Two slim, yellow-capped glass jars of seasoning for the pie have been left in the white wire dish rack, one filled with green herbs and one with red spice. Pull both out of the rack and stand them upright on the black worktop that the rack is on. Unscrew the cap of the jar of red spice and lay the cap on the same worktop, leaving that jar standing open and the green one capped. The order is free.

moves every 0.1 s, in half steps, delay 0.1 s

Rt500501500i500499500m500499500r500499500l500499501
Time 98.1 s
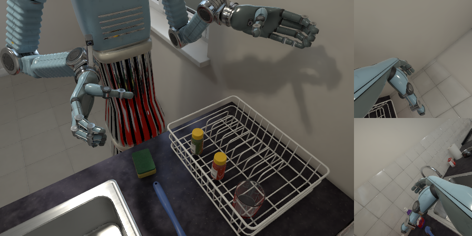C545 R462590345595512471471498404108t516523626i525655627m507655627r489656622l472656603e365602425 L563565384496505400400498504108t516477626i525345627m507345627r489344622l472344603e503610485

R505504504499496502500t500508502i500488500m500488500r500488500l500493503
R511510508496490505500t500510502i500488500l500491503
R522522514492480511500t500510500i500488500m500488500r500488500l500488501
R536536522488470519500t500512500i500495500m500495500r500495500l500496499
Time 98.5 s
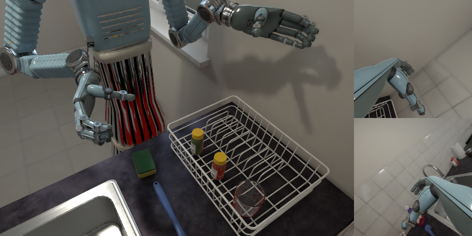C545 R465593347596516479479494402094t516533628i525642627m506643627r489643622l472645607e362601424 L563565384496505400400498504108t516477626i525345627m507345627r489344622l472344603e503610485

R547546527485462524500i500495500m500495500r500495500l500496499
R552550531483458527500t500506500i500498500m500499500r500496500l500497500
R553550532483456527500t500506501i500492501m500496500
R553550532483456527500t500498499i500498500
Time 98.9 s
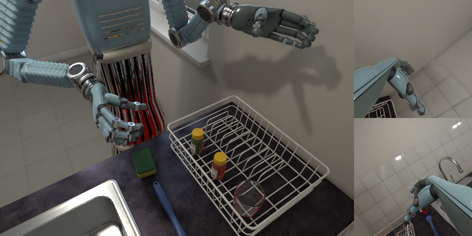C545 R475603353595531501507482402081t516541629i525638627m506639627r489638622l472640606e359597416 L563565384496505400400498504108t516477626i525345627m507345627r489344622l472344603e503610485

R553550532483456527500t500496498m500498500
R555548533483456527500
R557550535484456528500
R558550536484456528500t500503500i500497500m500499500
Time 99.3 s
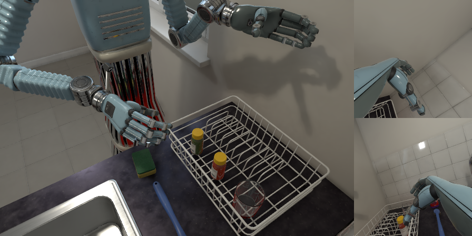C545 R487615362583550526543474413082t516538627i525636627m506636627r489637622l472640606e360592401 L562565384496505400400498504108t516477626i525345627m507345627r489344622l472344603e503610485

R557558535483458527500t500512502i499491501m500495500
R557568535483460527500t500503500i500501500m500501500
R549574531487468520500m500502500
R538578526490478513500
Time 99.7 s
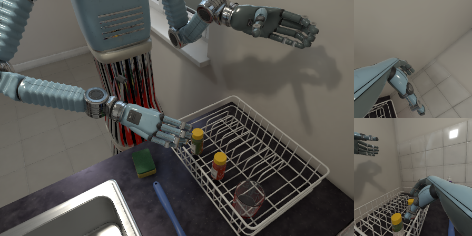C545 R499632371559569542573476436076t516543628i525635628m506636627r489637622l472640606e374587381 L563565384496505400400498504108t516477626i525345627m507345627r489344622l472344603e503610485

R526568519494488508500t500499500
R512548511
R505526504
hold
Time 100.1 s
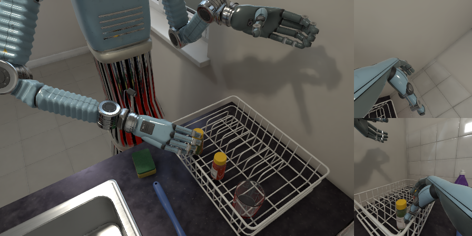C545 R503644374554572543577477441078t516542628i525636627m506636627r489637622l472640606e380594386 L563565384496505400400498504108t516477626i525345627m507345627r489344622l472344603e503610485

R500502500
hold
Rt500501500i500499500m500499500r500499500l500499500
R508504503t500504500i500495500m500495500r500495500l500495500
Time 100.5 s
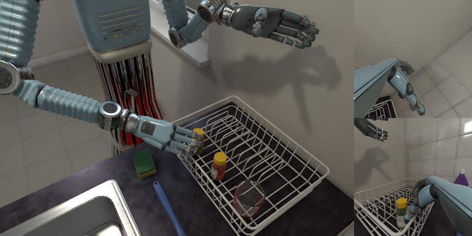C545 R503644374554572543577478440078t516542628i525636627m506636627r489637622l472640606e380594386 L563565384496505400400498504108t516477626i525345627m507345627r489344622l472344603e503610485

R518508509t500504500
R532516517t500505500i500495500m500495500r500495500l500496500
R541526525t500505500i500495500m500495500r500495500l500496500
R537526527t500505500i500495500m500495500r500495500l500496500
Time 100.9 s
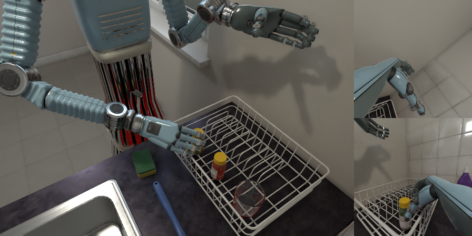C545 R509648377554572543577478441065t517548628i525630627m506630627r489630622l473633606e386598389 L563565384496505400400498504108t516477626i525345627m507345627r489344622l472344603e503610485

R524520521t500505500i500495500m500495500r500495500l500496500
R512512511t499505500i500495500m500495500r500495500l500496500
R502504504t499505500i500495500m500495500r500495500l500495500
Rt500505500i500495500m500495500r500495500l500495500
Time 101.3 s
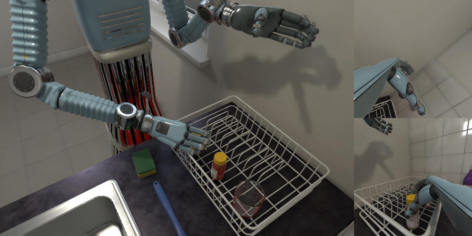C545 R513651380554572543577477441054t516553628i525624627m506624627r489625622l473628606e390601392 L563565384496505400400498504108t516477626i525345627m507345627r489344622l472344603e503610485

Rt500504500i500495500m500495500r500495500l500495500
Rt500504499i500495500m500495500r500495500l500495500
Rt500504499i500495500m500495500r500495500l500495500
Rt500504499i500495500m500495500r500495500l500495500
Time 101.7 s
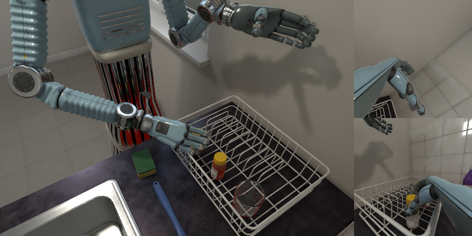C545 R513651380554572543577477440041t516560627i525617627m506617627r489618622l473621606e390601392 L563565384496505400400498504108t516477626i525345627m507345627r489344622l472344603e503610485

Rt500499500i500501500m500499500r500495500l500495500
Rt500503500i500498500r500496500l500495500
Rt500507499i499495499m500498499l500497500
Rt501511499i499492499m500496499l500499500
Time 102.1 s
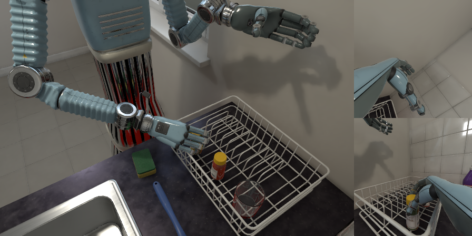C545 R513651380554573543577477441038t516562627i525617627m506616627r489612622l473615606e390600392 L563565384496505400400498504108t516477626i525345627m507345627r489344622l472344603e503610485

hold
Rt501509499i500490499m500494499r500498500l500498500
hold
Rr500498500
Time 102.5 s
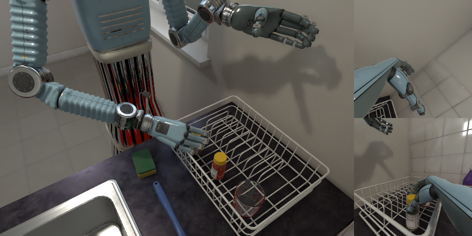C545 R513651380554573543577477441035t516565627i525616628m506616627r489611622l473614606e390600391 L563565384496505400400498504108t516477626i525345627m507345627r489344622l472344603e503610485

Rm500494499
hold
R500492500
R500478500e494484478
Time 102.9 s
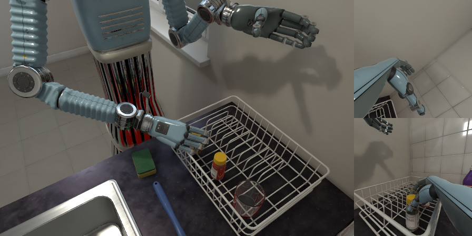C545 R513651380554573543577477441034t516565627i526616628m506616627r489610622l473614606e390600391 L563565384496505400400498504108t516477626i525345627m507345627r489344622l472344603e503610485

R500452500e491466451
R500426500
R500408500
R500400500
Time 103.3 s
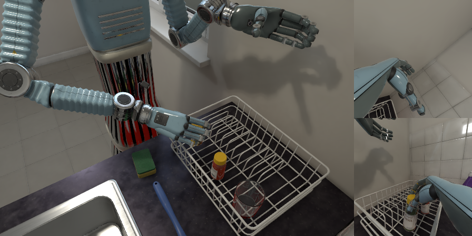C545 R513636380554572542577477440034t516565627i526615628m506616628r489610622l473613606e388589376 L563565384496505400400498504108t516477626i525345627m507345627r489344622l472344603e503610485

R487408488500508500500
R470422470500522500500
R453448453500536500500e459484502
R441478439501546498500e454510525
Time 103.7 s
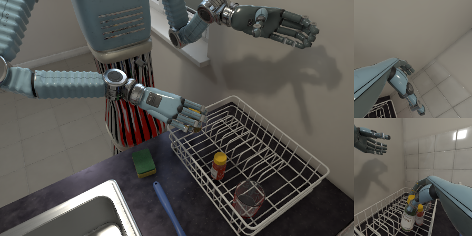C545 R507619373560573533566478428034t516565627i526614628m506616628r489610622l473613606e383578369 L563565384496505400400498504108t516477626i525345627m507345627r489344622l472344603e503610485

R435500434501550498500e459522535
R436512432498552499500
R447536441498544499500
R462566457498532499500
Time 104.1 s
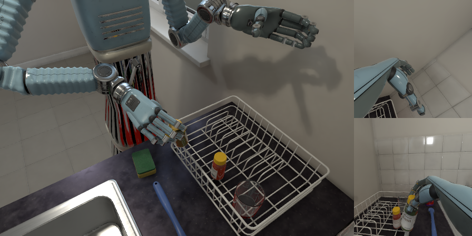C545 R495621360568573512539478411034t516565627i526614628m506616628r489610622l473613606e377582374 L562565384496505400400498504108t516477626i525345627m507345627r489344622l472344603e503610485

R478588476500520500500
R490598490
R498600499
R499598502
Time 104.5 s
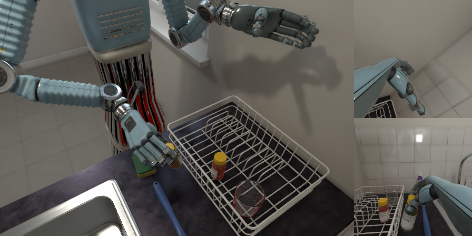C545 R491643355569572504529478407034t516565627i526614628m506616628r489610622l473613606e379593386 L563565384496505400400498504108t516477626i525345627m507345627r489344622l472344603e503610485

R499580502
R499552502
R499530502
R499516502
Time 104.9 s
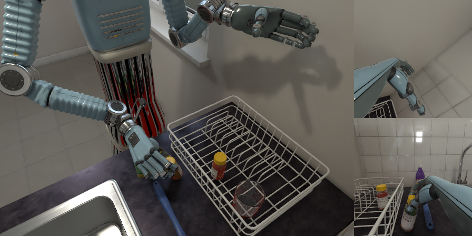C545 R491656355569572504528478407034t516565627i526614628m506616628r489610622l473613606e383598390 L563565384496505400400498504108t516477626i525345627m507345627r489344622l472344603e503610485

R499508502
hold
hold
R500504500
R502500501497500508500
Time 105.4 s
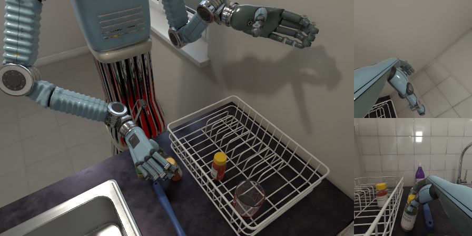C545 R491656355569572503528477407034t517565627i526614628m506616628r489610622l473613606e383598391 L562565384496505400400498504108t516477626i525345627m507345627r489344622l472344603e503610485

R503494502494500515500
R506494502490500520500
R506496502491500523500
R505500504491500518500
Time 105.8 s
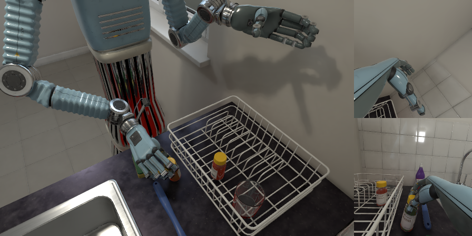C545 R491656355560580499531476408034t516565627i526614628m506616628r489610622l473613606e385597389 L563565384496505400400498504108t516477626i525345627m507345627r489344622l472344603e503610485

R502504501493500512500
R500504500
R499504502500500503500
hold
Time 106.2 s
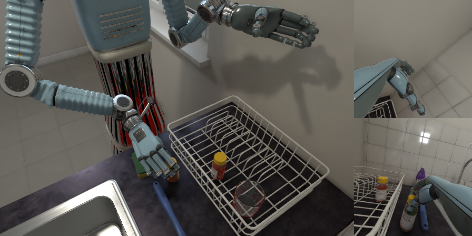C545 R491656355554584496533475409034t517565627i526614628m506616628r489610622l473613606e386597388 L563565384496505400400498504108t516477626i525345627m507345627r489344622l472344603e503610485

L500500500
R498506499t500506500i499495499m500495499 L498502499t500495500i500506500m500506500r500506500l500503503
R498504499t500502500i499498500m500498500 L492510497507502498500t500491502i500512500m500512500r500512500l500509503
Rt500499500i500501500m500501500r500501500l500501500 L484522491515504494500t500490501i500512500m500512500r500512500
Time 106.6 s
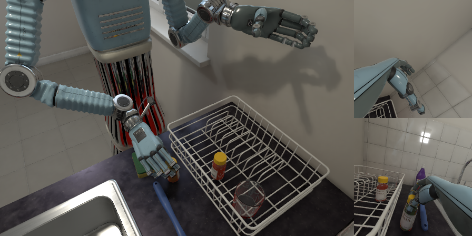C545 R491656355553585496533475409034t517565627i526614628m506617628r489610622l473613606e386597388 L562566384495507400400499504105t516473627i525352627m506351627r489351622l472349607e503610485

Rt500497500i500503500m500503500r500504500l500504500 L472542481527506490500t500490500i500510500m500510500r500510500l500506500
Rt500495500i500505500m500505500r500506500l500506500 L459562475538508486500t500495499i500505500m500505500r500505500l500504499
R500502500t499481501i500517500m500516500r500521500l500519500 L451572469546510482500i500503500m500503500r500503500l500504500e513496510
R500496500t499480500i499517499r500518500l500516500 L448576466549510481500e517496500
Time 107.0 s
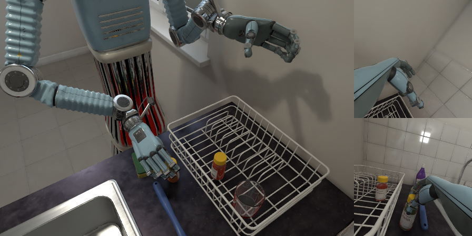C545 R491657355553585496533475409043t517561627i526619628m506621628r489615623l473619606e386597388 L555577380493529405401506509089t516466629i525361627m506361627r489360622l472357607e503610487

R497488500t500488500i499510499m500508499r500514499e494492491 L448576466549512481500t500497499e516498489
R490478500l500505500e485488486 L446578465549512481500t500497500e512500481
R482460501t500501500i500499500r500502500l500503500e474482485 L445578464549512481500t500499500i500501500m500501500e509500472
R477440501 L445578464548512483500t500494501i500505501m500503500e506498462
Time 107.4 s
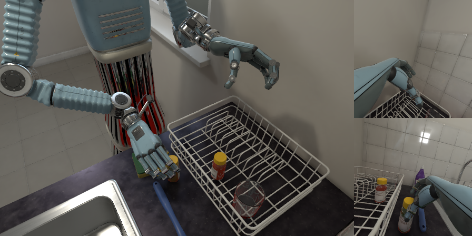C545 R489651355553585496533475409071t516545628i525633627m506633627r489633622l473635606e383595386 L542598372493566425404516523085t516463627i525362627m506361627r489361622l472358607e506610483

R477424501 L445578464548512483500t500498500i500502500m500501500e502498457
R475418497502500497500 L447580463548512483500i500499500m500499500e497498450
R453432483510500487500 L453584465542510484500e492498454
R429452468518500479500 L460588470535508486500m500499500e507494460
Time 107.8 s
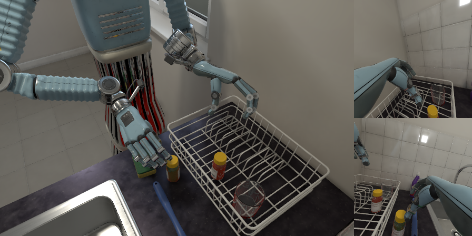C545 R484637355555584498532476408071t516546628i525633627m506632627r489633622l473635606e376589382 L532615366498587450408518535082t516460627i525363628m506362627r489361622l472358607e506610475

R414466461523500472500 L471590476526506492500e519492472
R409476458524502471500 L485586484515504496500e509496484
R409480458523502472500 L494566491e498500496
R410480460523502472500 L498540496
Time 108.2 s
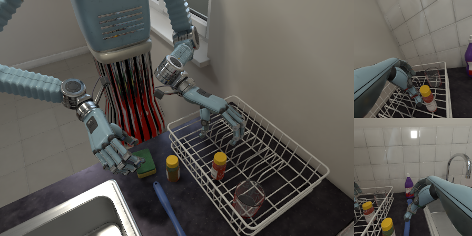C545 R466629346570570510527487405070t516546628i525633627m506633627r489633622l473636606e357575383 L526635362503594465411518541082t516460627i525362628m506362627r489361622l472358607e507608468

R414482461523502472500 L500518500
R422486464521502476500
R442490474516502482500
R465494484510502490500
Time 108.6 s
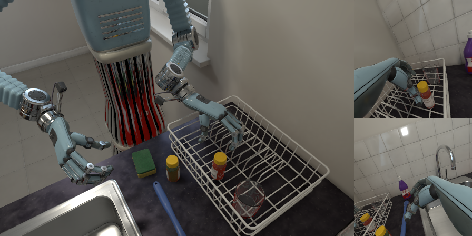C545 R447624338583552521526498403070t516546628i525633627m506633627r489633622l473636606e342567395 L526638362502594465411517541082t516460627i525362628m506362627r489361622l472358607e506609469

R485498494
R497500498501502498500
L500500500
hold
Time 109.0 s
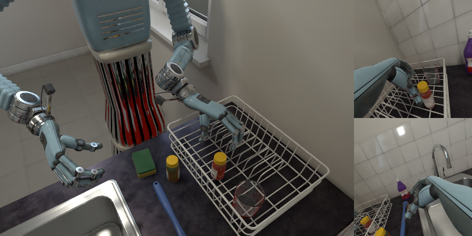C545 R445624337584550521525500403070t516546628i525633627m506633627r489633622l473636606e341568397 L527638362502594465411517541082t516460627i525362628m506362627r489361622l472358607e506609469

L500502500t500495500i500505500m500505500r500505500l500504500
L505508494
L509520484t500495500i500505500m500505500r500505500l500504499
L509534474t500495500i500505500m500505500r500505500l500504499e519490474
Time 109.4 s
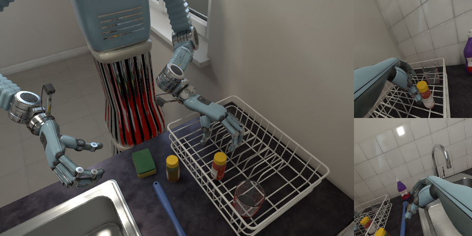C545 R445624337584550521525500403070t516546628i525633627m506633627r489633622l473636606e341568397 L527640361502594465411517541072t516455628i525367628m506366627r489365622l472362607e506609468

Re500508507 L509540472t500495500i500505500m500505500r500505500l500504500e524486468
L506534479t500495500i500505500m500505500r500505500l500505500e508492476
L498522489t500495500i500505500m500505500r500505500l500505500
L498510496t500495500i500505500m500505500r500505500l500505500
